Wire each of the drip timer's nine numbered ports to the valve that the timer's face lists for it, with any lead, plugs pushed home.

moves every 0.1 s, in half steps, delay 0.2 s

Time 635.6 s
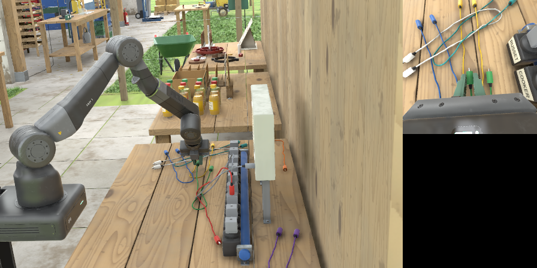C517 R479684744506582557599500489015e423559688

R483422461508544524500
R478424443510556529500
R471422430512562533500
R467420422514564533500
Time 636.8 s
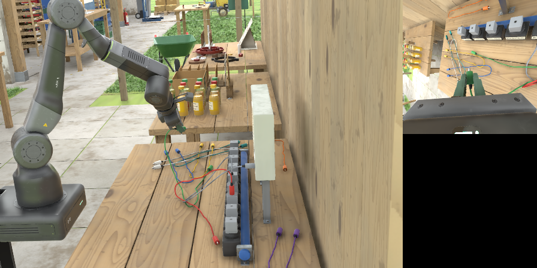C517 R469638701528574561507561421015e389525651

R522482386524562532500
R522482386526560530500
R522480386528560528500
R522482386530560528500
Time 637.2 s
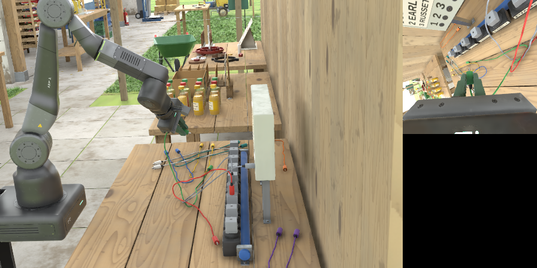C517 R474634676538572558458570442015e386523642

R524486388530560528500
R531496392532560528500
R539510397534558528500
R550526404536558526500
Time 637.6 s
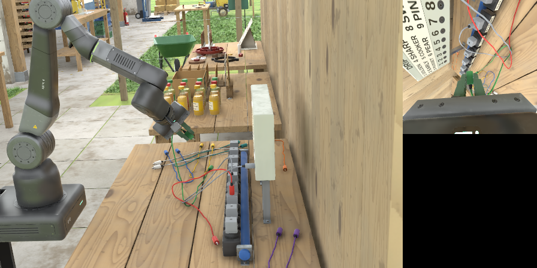C517 R479631651549568555426565486015e387524634

R558540410536558524500
R562548414538558524500
R562550416538558522500
R561550418540556521500
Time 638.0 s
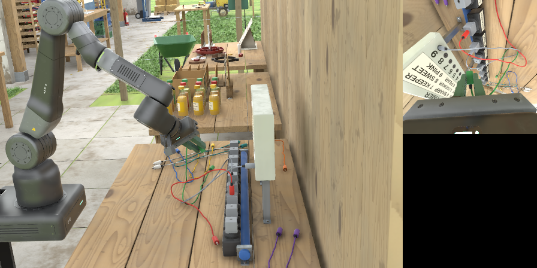C517 R491637630559564549419546536015e400530625

R555546422539554519500
R544538437537552516500
R531532456533546512500
R516540477525532508500
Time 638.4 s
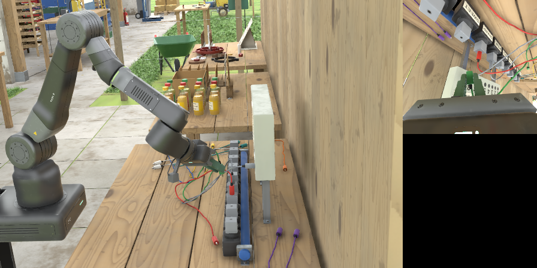C517 R504648612568561541438517577015e412539615

R505550492514518505500
R500544500506508504500
R498528502
R496512502
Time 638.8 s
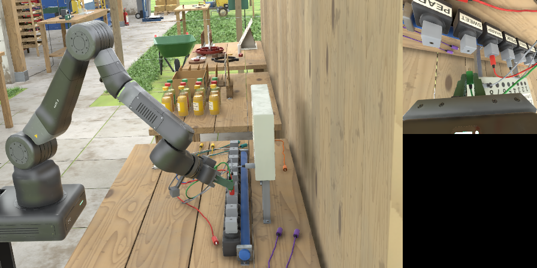C517 R507658607573559536455500590015e419545610

hold
R498498502
hold
hold
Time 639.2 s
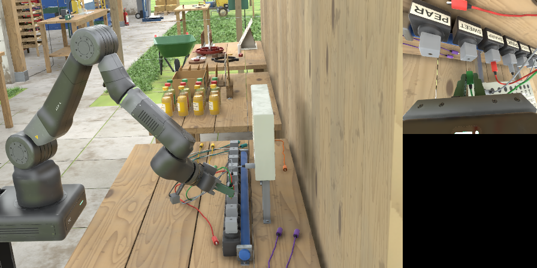C517 R507661607572559536456500590015e420546610

hold
R498498502
R498498504
hold
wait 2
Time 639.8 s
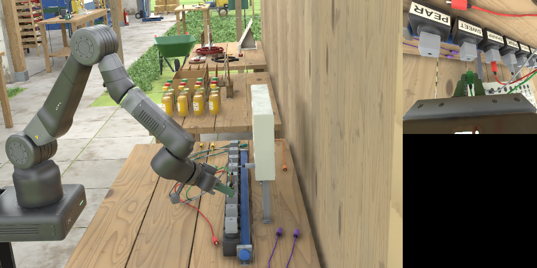C517 R507661608572559536456500590015e420546610

R498502500
R498508500
R498516500502500500500
R496520500
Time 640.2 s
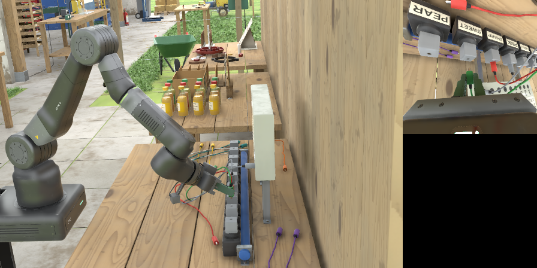C517 R507661608572559536456500590015e420547610

R496522500
R498518502
R498518502
R498518500
